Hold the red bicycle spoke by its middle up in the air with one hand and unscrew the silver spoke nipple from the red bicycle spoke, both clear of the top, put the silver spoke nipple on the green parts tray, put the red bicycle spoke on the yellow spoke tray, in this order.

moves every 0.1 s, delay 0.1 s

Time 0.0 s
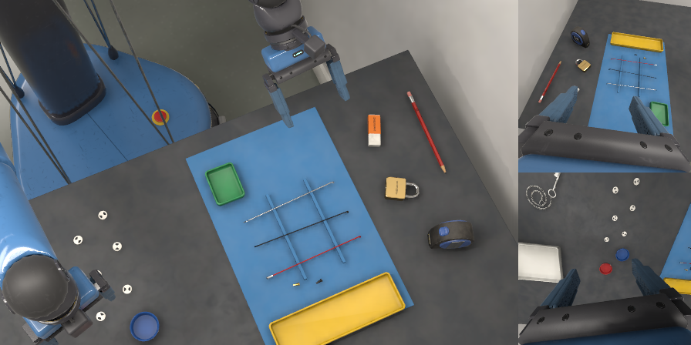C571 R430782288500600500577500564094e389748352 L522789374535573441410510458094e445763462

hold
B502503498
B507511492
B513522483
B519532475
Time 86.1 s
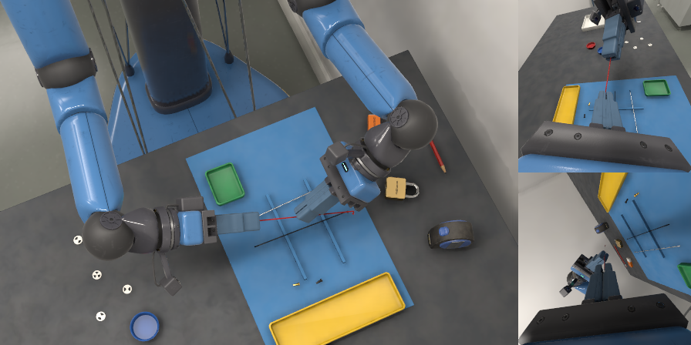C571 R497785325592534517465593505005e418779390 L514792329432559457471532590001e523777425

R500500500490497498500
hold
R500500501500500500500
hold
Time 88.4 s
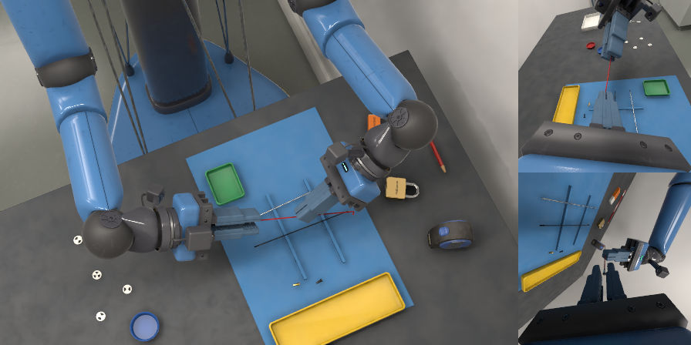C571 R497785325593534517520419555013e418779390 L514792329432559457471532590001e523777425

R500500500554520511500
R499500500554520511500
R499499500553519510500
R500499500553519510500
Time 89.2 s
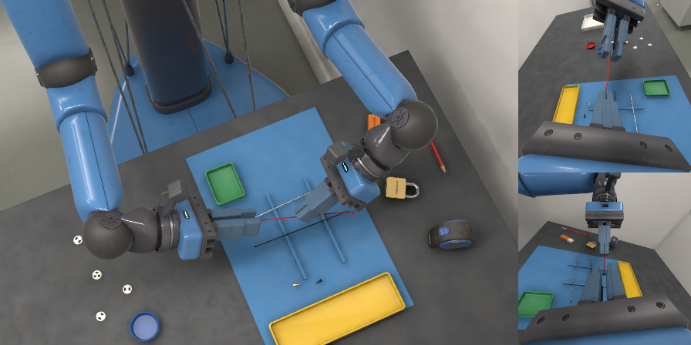C571 R497785325593534517528470409013e418779390 L514792329432559457471532590001e523777425

R500499500553520510500
R500499500554520510500
R500500500554519510500
R500500500550518510487
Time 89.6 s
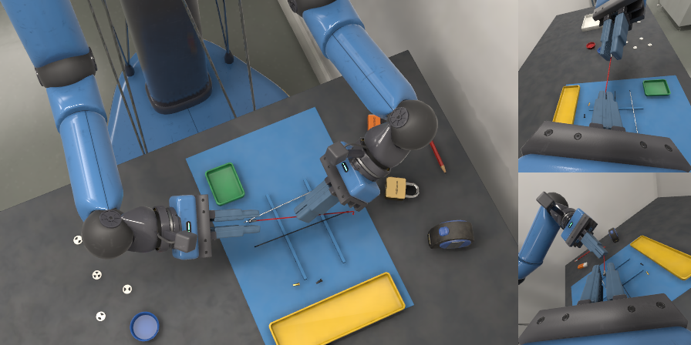C571 R497785325593534517497550414013e418779390 L514792329432559457471532590001e523777425

R499500500531511506500
R500500500511504502500
hold
R500499500
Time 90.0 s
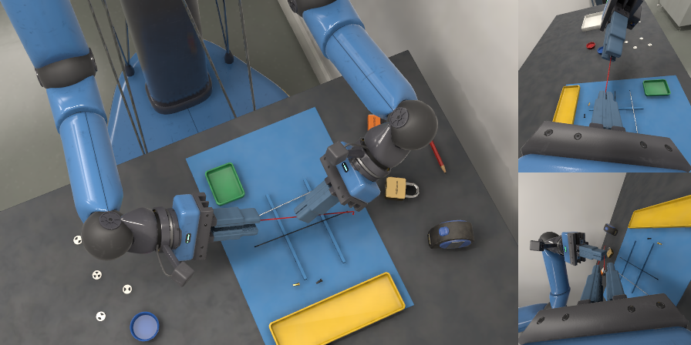C571 R497785325593534517482578440006e418779390 L514792329432559457471532590001e523777425

hold
R500499500496499499500
R500500501477492496500
R500500501457484492500
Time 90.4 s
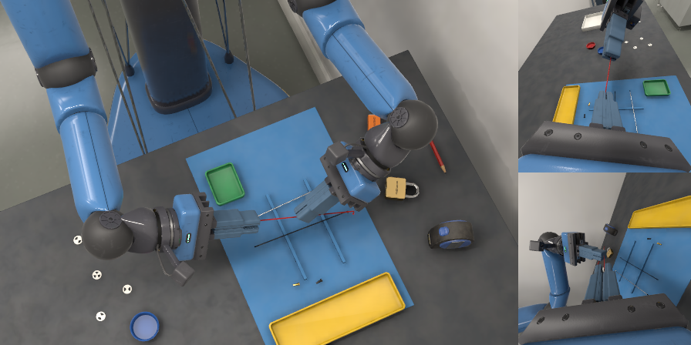C571 R497785325593534517485574434005e418779390 L514792329432559457471532590001e523777425

R500500500448480490500
R500499500446480489500
R500500500446480490500
R500500500446480490500
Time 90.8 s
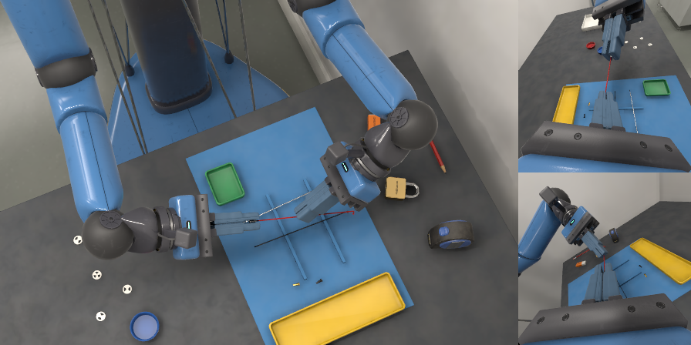C571 R497785325593534517516504401005e418779390 L514792329432559457471532590001e523777425

R500500500447480490500
R500500500447480490500
R500500500446481490500
R500500500446481489500
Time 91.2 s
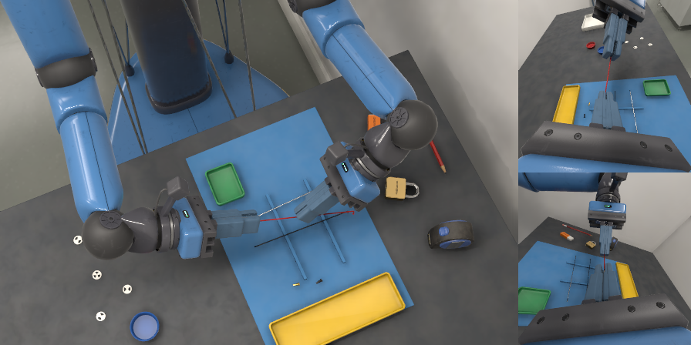C571 R497785325592534517537430439005e418779390 L514792329432559457471532590001e523777425

R500500500446480490500
R500500500446480490500
R500500500446480490500
R500500500446480490500
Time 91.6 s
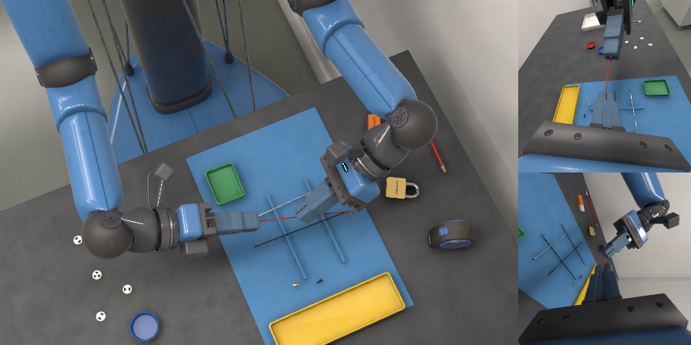C571 R497785325593534517530407522005e418779390 L514792329432559457471532590001e523777425

R500499500446481490500
R500499500447481490500
R500500500447481490500
R500500500446480490500
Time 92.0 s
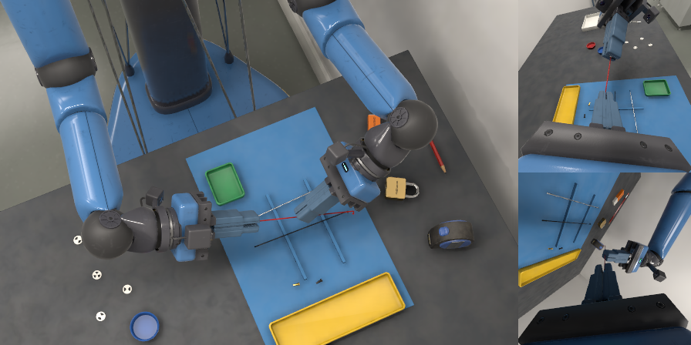C571 R496785325593534517501453588005e418779390 L514792329432559457471532590001e523777425

R500500500446480490500
R500499500446480490500
R500499500446481489500
R500500500446481489500
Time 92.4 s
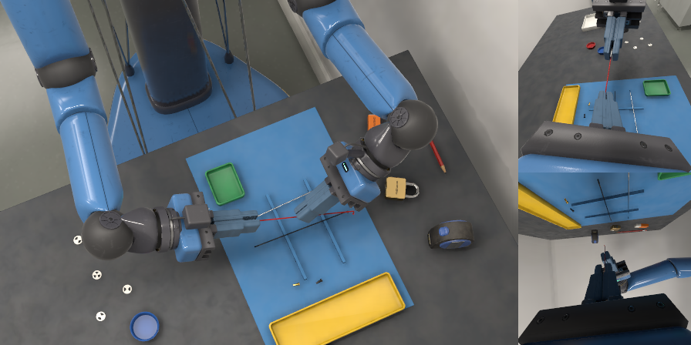C571 R496785325592534517471534589005e418779390 L514792329432559457471532590001e523777425

R500500500447480490500
R500500500446480490500
R500499500446480490500
R500500501450482490500
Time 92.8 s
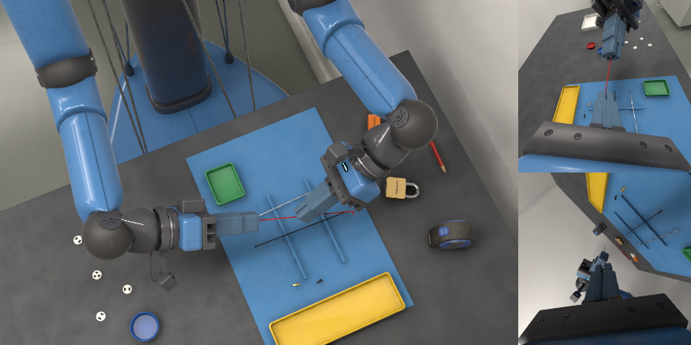C571 R496785325592534517463589524005e418779390 L514792329432559457471532590001e523777425

R500500501469489494500
R500500500490496498500
R500499500
hold
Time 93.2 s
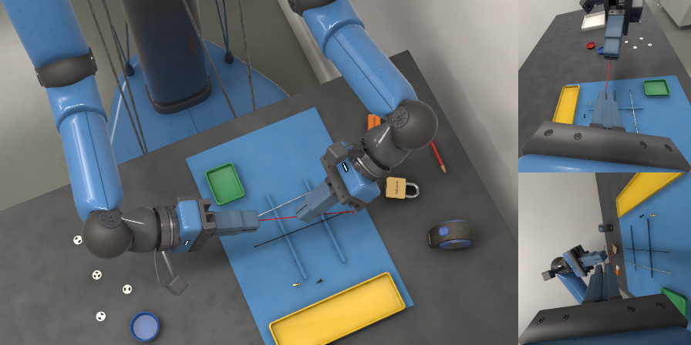C571 R497785325592534517468594484005e418779390 L514792329432559457471532590001e523777425

hold
R498499500
R497499500
R498499500
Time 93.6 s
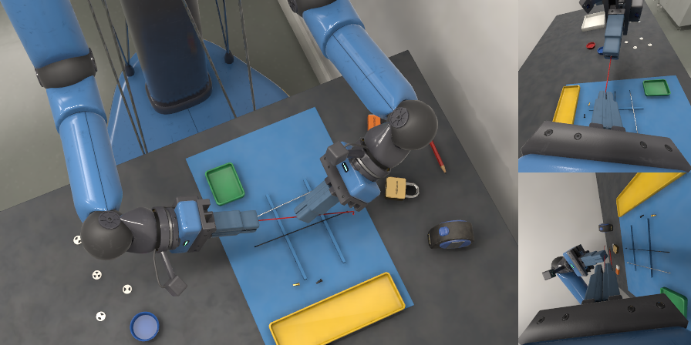C571 R496785325592534517468594485005e418779390 L514792329432559457471532590001e523777425

hold
hold
R498499500
R497499500
R495499500
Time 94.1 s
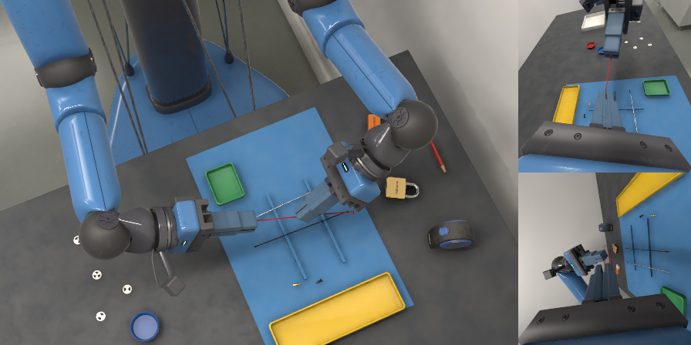C571 R495785325592534517468594485005e418779390 L514792329432559457471532590001e523777425

R493500501499501502500 L500500500
R492505506498502507500 L501502497501499500500
R492512513496503512500 L503504493503499499500
R493518519495504517500 L505507488504499497500
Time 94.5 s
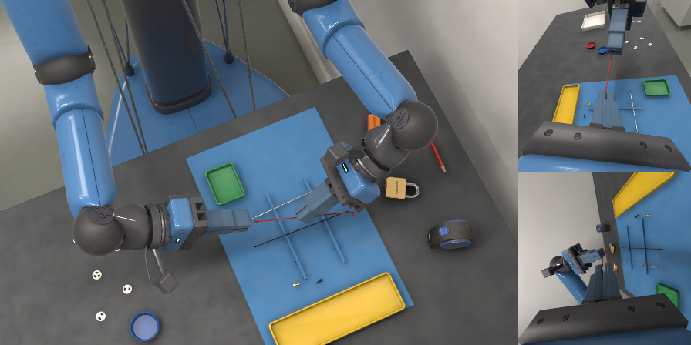C571 R492786327590541514461591483005e417779395 L515793328432560457471531590001e523777423

R494523523494505520500 L508510482505498496500
R493525525494506522500 L510514477507497495500
R492524525494506522500 L511516474508496494500
R492524524494506522500 L512517473509496494500
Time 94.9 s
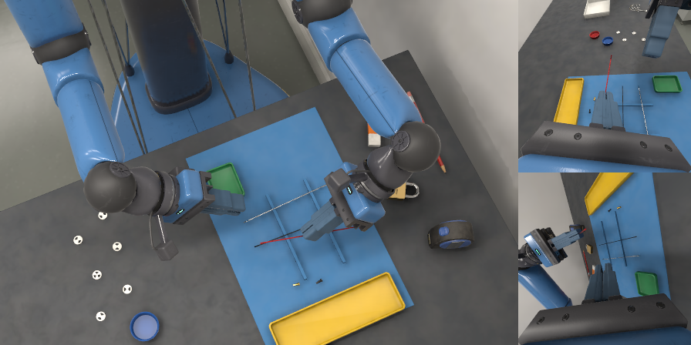C571 R489797337574568503434573481005e413780406 L518798319438568461470525592001e526773413

R492524523494506522500 L512517473509496494500
R492524521494505521500 L512516473508496494500
R492525519494505520500 L512516473508496494500
R492524516495505519500 L512516473508496494500
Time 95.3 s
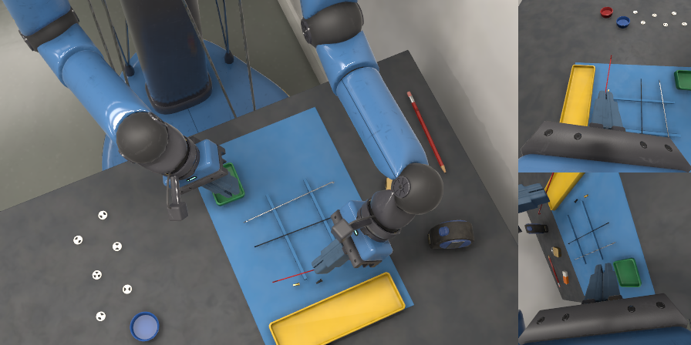C571 R486807347548587490413545482005e407780411 L524806307446578468466515593001e529766399

R493522514495504516500 L512516474508496494500
R495516510496503512500 L511514476507497494500
R497510506498502508500 L509512480506497495500
R498504503 L506508486504498496500
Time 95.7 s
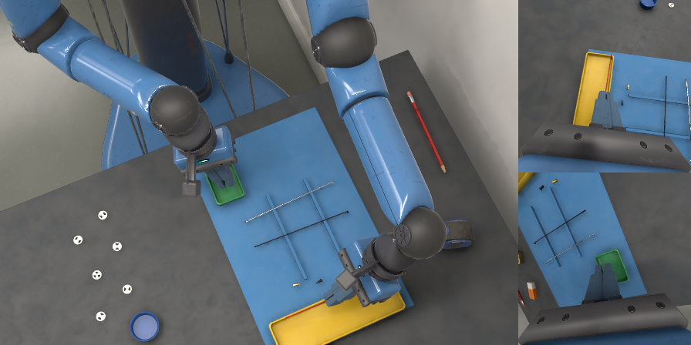C571 R483816352527595482404524485005e406780410 L528813296454585475463507593001e532754385

R499501501500500501500 L504504492503498497500
R500500501 L502502496
hold
hold
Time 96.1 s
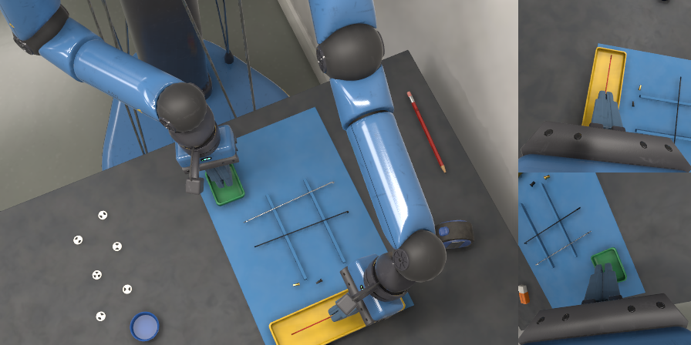C571 R483817353524595481404522485005e406780410 L530815292457588477461505592001e532751381

hold
R500502500
R500505500
R500509500
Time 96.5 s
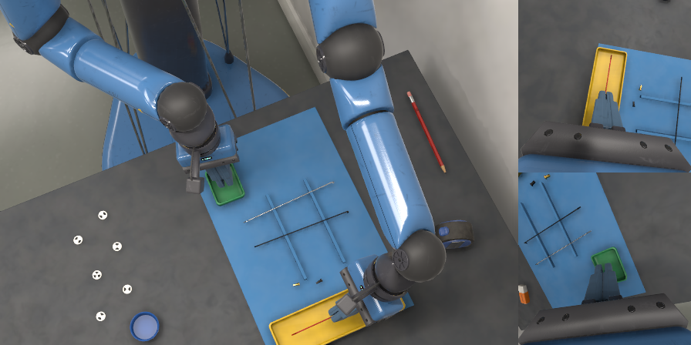C571 R483817353524595482404522485005e406780410 L530815292457588477461505592001e532751382

R500511501
R500510501
R500507500500500500510
R500503500500500500508
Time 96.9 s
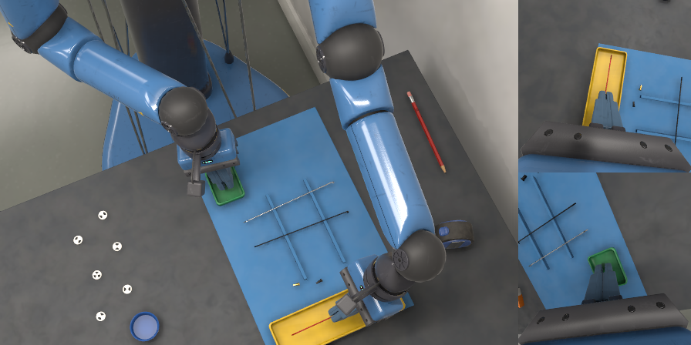C571 R483822353524595482404522485005e405779410 L530815292457588477461505592001e532751382

hold
hold
hold
hold
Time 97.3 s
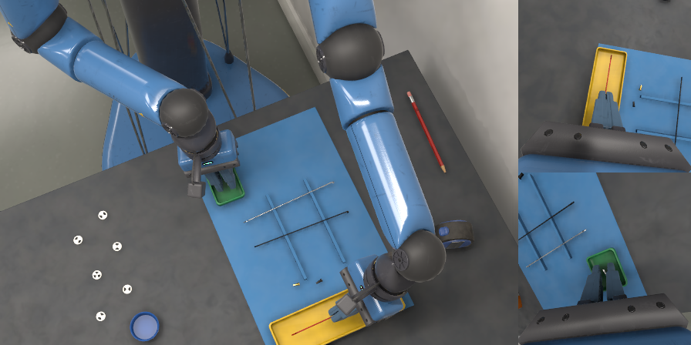C571 R483822353524595482404522485013e405779410 L530815292457588477461505592001e532751382

hold
hold
hold
R500495500 L500501501
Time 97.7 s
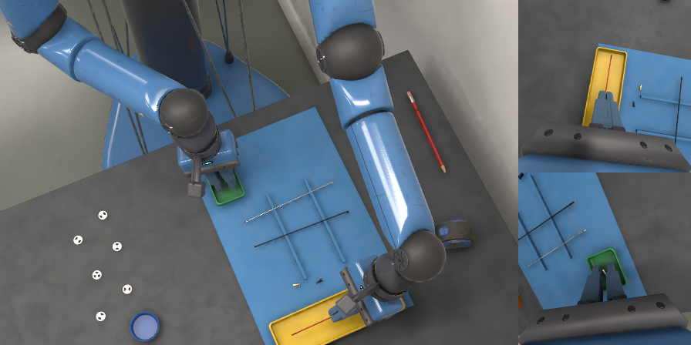C571 R483822353524595482404522485013e405779411 L530815292457588477461505592001e532751382

R499490500 L500503501
R495482498 L500506500
R489475496499500499532 L500508500
R478471493497501499500 L500509500499501500500
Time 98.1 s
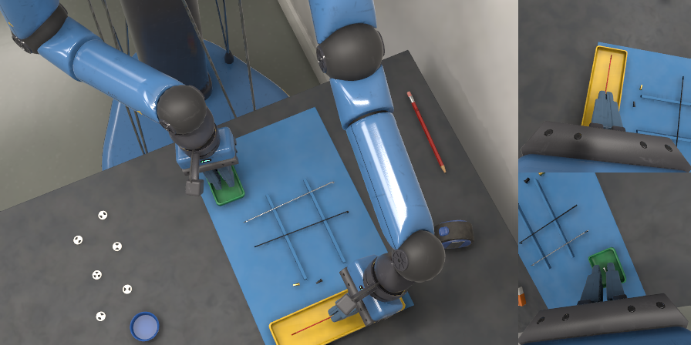C571 R481816352525595481404522485013e405779411 L530817293457588477461505592001e532750381

R469470490496501499500 L500509500
R465470488495501498500 L500507500
R465473488495501498500 L500506500
R473479491496501499500 L500504500
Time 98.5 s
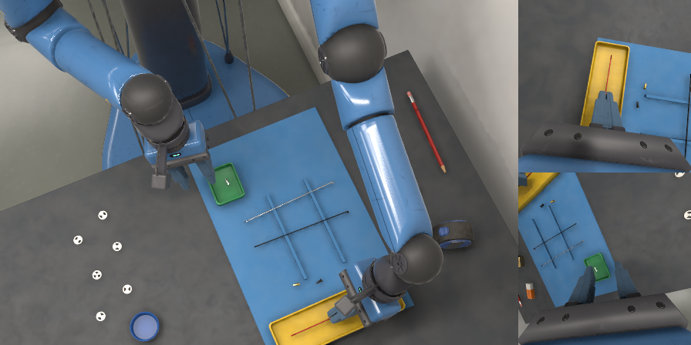C571 R468803348527593475404524485045e401778418 L530821293457587477462505592001e533749380

R483486494 L500503500500500500511
R492494497499500500500
hold
hold
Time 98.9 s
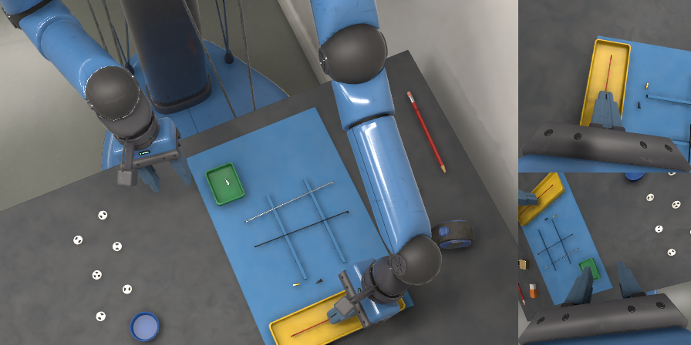C571 R461798346528592472404525485045e402778420 L530822292457587477462505592011e533748380

hold
hold
L500500500
hold
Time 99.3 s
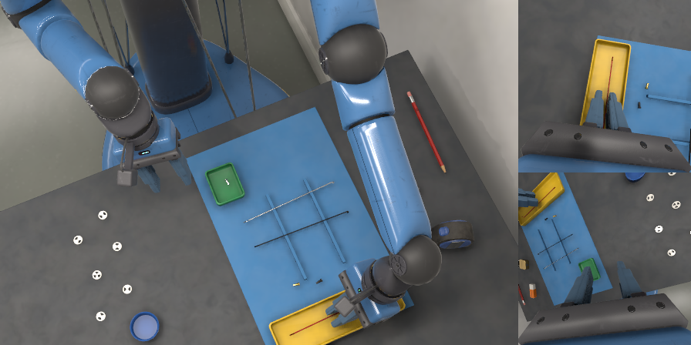C571 R462798346528592472404525485045e402778420 L530822293457587477462505592012e533748380

L500499500
L500496500
L500491501
L501483504
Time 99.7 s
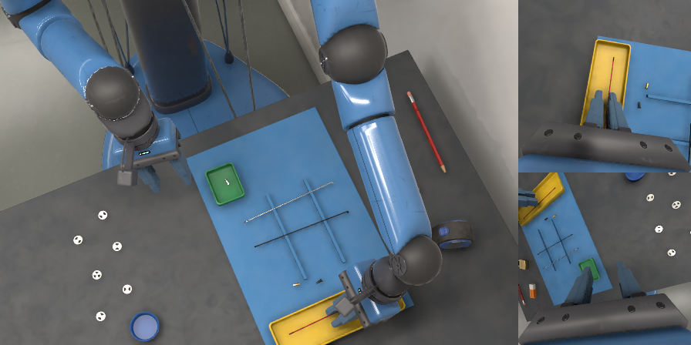C571 R462798346528592472404525485045e402778420 L530821292457587477462505592012e533749380

L502477508499499499533
L503473515497498499500
L504471523496498499500
L505470528496498498500
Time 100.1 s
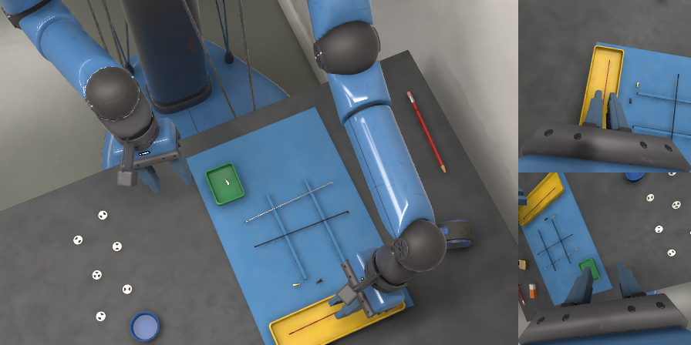C571 R462798346528592472404525485045e402778420 L531810297459587473460509591027e531760391

L505471529496497498500
L505477523497498499500
L503486515498499499500
L501493507
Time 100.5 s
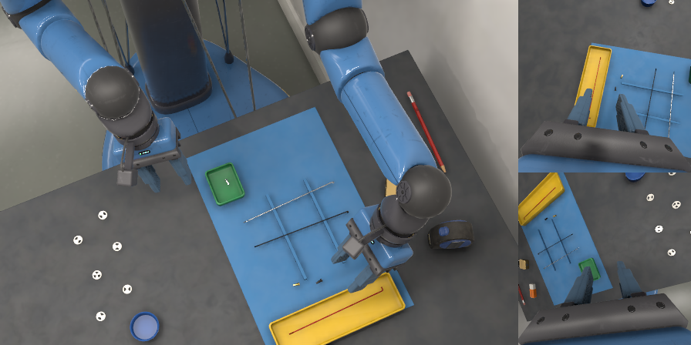C571 R462798346528592472404525485045e402778420 L533799308462587467457515589045e529767401

hold
hold
hold
hold
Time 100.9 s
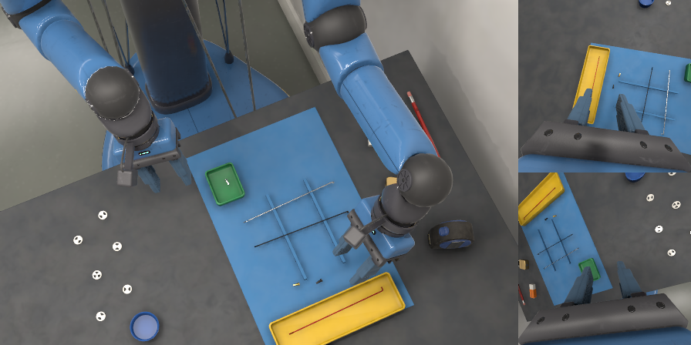C571 R462798346528592472404525485045e402778420 L533798309463587467457516589045e529767402

hold
hold
hold
hold
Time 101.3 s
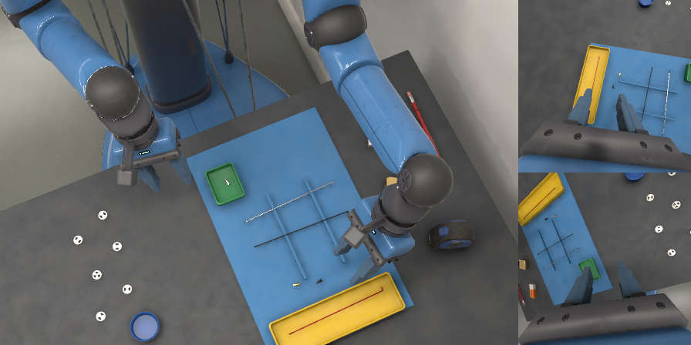C571 R462798346528592472404525485045e402778420 L533798309463587467457516589045e529767402

hold
hold
hold
hold
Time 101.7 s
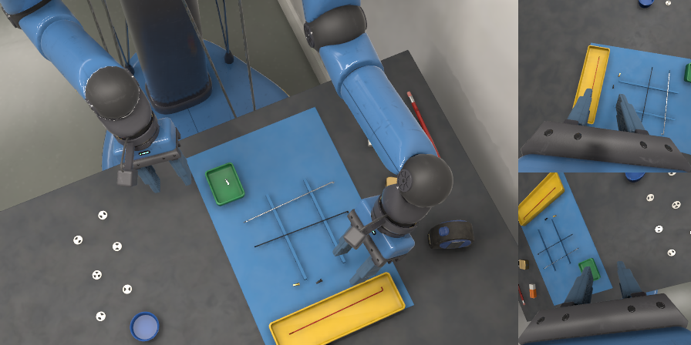C571 R462798346528592472404525485045e402778420 L533798309463587467457516589045e529767402

done
